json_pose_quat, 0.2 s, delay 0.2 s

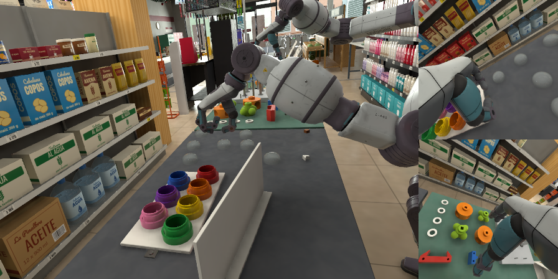R 763 58 272, 0 0 -100, 100 0 0, 119, tips 21 -14 152, 30 130 154, 6 130 155. L 660 667 113, 0 0 -100, -91 -40 0, 12, tips 24 -35 133, 26 -81 135, 8 -54 93. Base. Camera 179 1320 402, 58 -73 -35, -80 -58 -12
{"right": {"position": [0.763, 0.058, 0.272], "rotation": [0.000, -0.707, -0.707, 0.000], "gripper": 0.119, "thumb": [0.021, -0.014, 0.152], "index": [0.030, 0.130, 0.154], "middle": [0.006, 0.130, 0.155]}, "left": {"position": [0.660, 0.667, 0.113], "rotation": [0.000, -0.838, 0.546, -0.001], "gripper": 0.012, "thumb": [0.024, -0.035, 0.133], "index": [0.026, -0.081, 0.135], "middle": [0.008, -0.054, 0.093]}, "base": [0.000, 0.000, 0.000]}

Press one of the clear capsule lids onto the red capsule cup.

{"left": {"rotation": [-0.001, -0.838, 0.546, -0.002], "gripper": 0.015, "thumb": [0.024, -0.031, 0.139], "index": [0.025, -0.088, 0.142], "middle": [0.008, -0.054, 0.099]}}
